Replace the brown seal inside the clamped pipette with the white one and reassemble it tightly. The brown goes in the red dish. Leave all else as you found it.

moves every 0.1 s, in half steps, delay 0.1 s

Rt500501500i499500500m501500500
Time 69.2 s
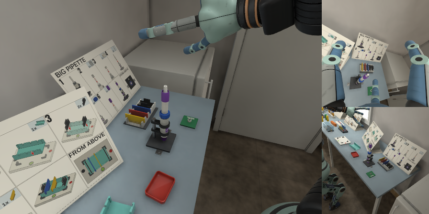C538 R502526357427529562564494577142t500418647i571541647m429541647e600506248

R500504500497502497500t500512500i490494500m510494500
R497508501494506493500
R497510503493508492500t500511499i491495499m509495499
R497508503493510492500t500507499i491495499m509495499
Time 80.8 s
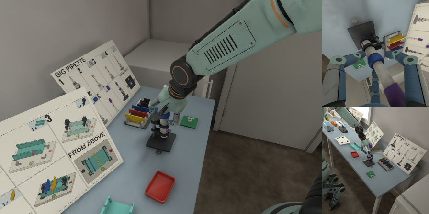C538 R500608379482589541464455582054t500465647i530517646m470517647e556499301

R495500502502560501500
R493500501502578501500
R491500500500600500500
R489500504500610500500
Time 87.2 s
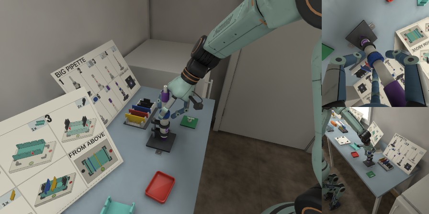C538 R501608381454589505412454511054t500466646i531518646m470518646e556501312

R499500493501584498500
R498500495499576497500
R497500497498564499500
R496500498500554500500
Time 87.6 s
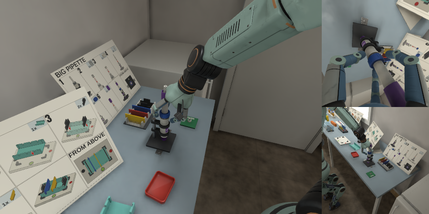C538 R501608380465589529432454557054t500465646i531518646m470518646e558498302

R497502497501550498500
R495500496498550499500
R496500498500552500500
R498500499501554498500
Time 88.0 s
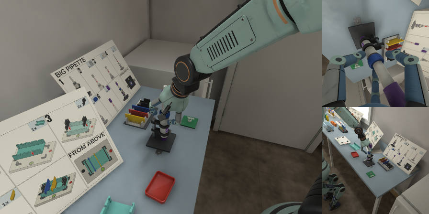C538 R500608379478589540457454578054t500465646i531518646m470518646e558498301

R496498500500556500500
R496498500502556501500
R496500500500570500500
R493500501500594500500
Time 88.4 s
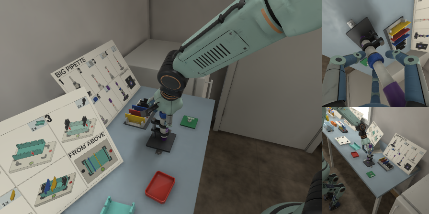C538 R499607379498589545496455589054t500465646i531518646m470518646e553500303

R490502502500608500500
R489502504500610500500
R491502505500610500500
R493502506501608498500
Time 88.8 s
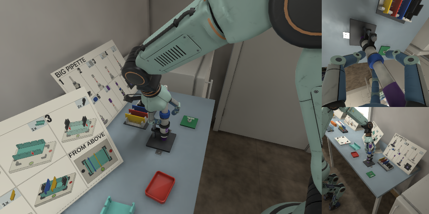C538 R498608380532589532563455563054t500465646i531518646m470518646e538509313

R497500507501608498500
R498500510500610500500m501499500
R500500509500596500500t500511500i490494500m510494500
R501500507498572499500
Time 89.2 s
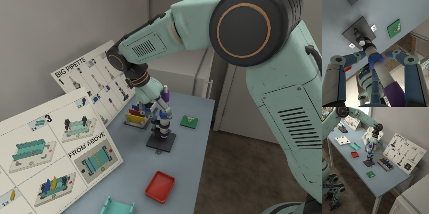C538 R498608381546589500589454499050t500467646i529517646m471516647e529520326

R501500503500544500500t500511500i490494500m510494500
Rt500504500i493496500m501499499
R498500499500502500500t500502499i495498498m507495497
Rt500506497i489495495m512492494
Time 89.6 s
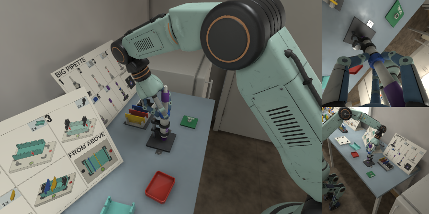C538 R498608381545589491587454482036t500476647i523513647m476515647e529522330

Rt500511494i484492491m518489491
R499500497500484500500t500513494i481490490m520487490
R499500497500462500500i480490490m520487489
R499498493500434500500i481490491
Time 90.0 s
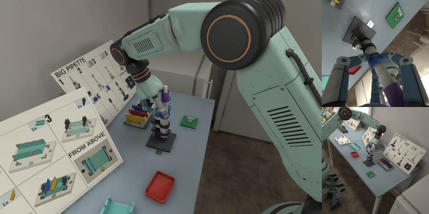C538 R498608381546589497589454494034t500477645i522512646m477513646e529521328

R500498491500408500500m521489490
R502498490502394501500
R504498491502388501500i482490491
R506498492500388500500t500511495i484491492m519491491
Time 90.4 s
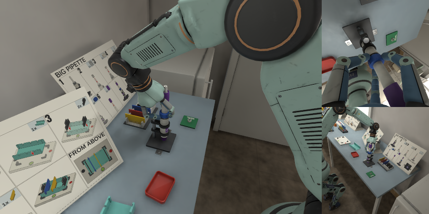C538 R498608380536589529569454556033t500477645i522512646m477513646e537510315

R507498494500388500500t500513495i482490491m521490491
R510498498500388500500
R510498498498390499500
R509498500500406500500t500513494
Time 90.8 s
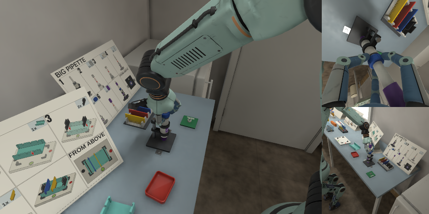C538 R499608379502589546503454589033t500477646i522512646m477513646e551501304

R507498503500430500500
R505500503498442499500
R505500503497448501500
R505500503499448502500t500511495i484492492m517491492
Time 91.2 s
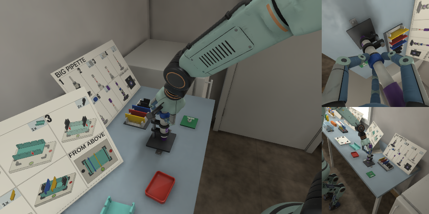C538 R500608379480589541462455580033t500477645i523511646m478513646e557499301

R503500503500448500500t500512495i482492491m518490491
R503500503500450500500t500513495i480491491m519489491
R503498503499450502500
R502498505499448502500
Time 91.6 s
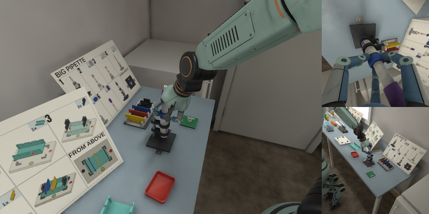C538 R501608380467589531435454561033t500477645i523512646m478513646e558498302

R501498507499438502500
R501498507500424500500
R500498509502414501500
R499498511501402503500
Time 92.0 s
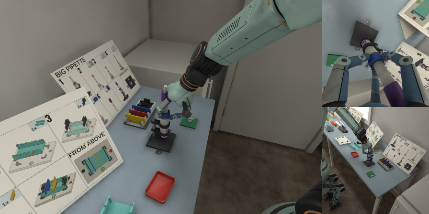C538 R501608380456589510413455518033t500477646i523512646m478513646e556500309

R499498513499392502500
R496498514500390500500
R494498513500388500500
R493498510499388502500
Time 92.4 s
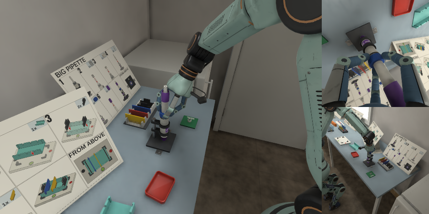C538 R501608381463589474427455449034t500477646i523512646m478513646e551508327

R491498509499386502500
R490498508500388500500
R489498506500396500500
R492498503500416500500
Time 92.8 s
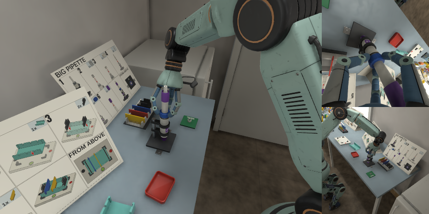C538 R500608382494589455488454412034t500477646i523512646m478514647e541519339

R493498501500444500500
R495498502498470499500
hold
hold
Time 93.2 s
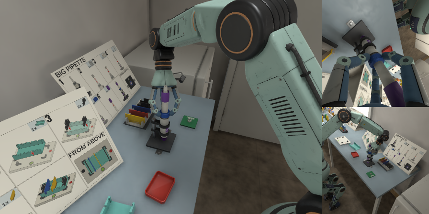C538 R500608382506589454512454412034t500477645i523513646m478514647e538523340

R499498502501502498500t500508497i486493494m513493494
R499498502501508498500t500502499i497498499m503498499
R501498503500526500500t500498500i501501500m499501500
R504498502500550500500t500496500i503502500m497501500
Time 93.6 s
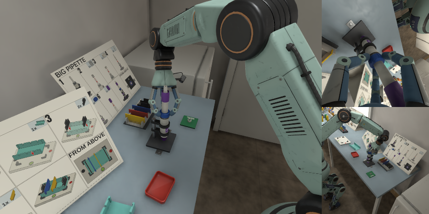C538 R500608382502589454504454411036t500476646i524513647m477515647e539522340

R506500501500578500500t500493500i505504500m494502500
R508500497498598499500t500491501i507505500m492503500
R509498495498606499500t500492501i506505500m495502500
R508498493500610500500i502502500
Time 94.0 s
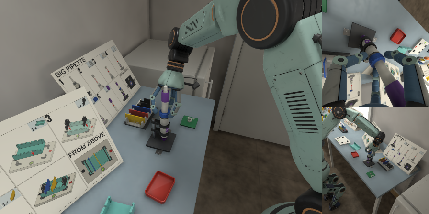C538 R500608382473589463446454429052t500467646i531517647m470518647e547513333

R506498492500610500500
R504498491500610500500
R502500490500610500500
R501500489498608499500
